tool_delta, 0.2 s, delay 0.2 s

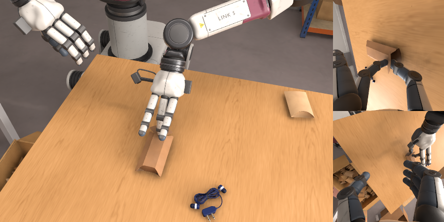R -219 443 606, 46 89 -2, 71 -38 -59, 79, tips 0 -54 145, 23 42 146, 0 42 146, -23 42 146. L -12 603 501, -16 79 -59, 21 62 76, 0, tips 0 10 145, 23 -100 131, 0 -8 147, -23 -100 131. Camera 643, 0 73 68, 100 0 0

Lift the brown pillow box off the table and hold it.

R483503512473511522476t500516499i500490500m500490500r500490500 L500482480492500500499t500491496i500504503m500513494r500504503
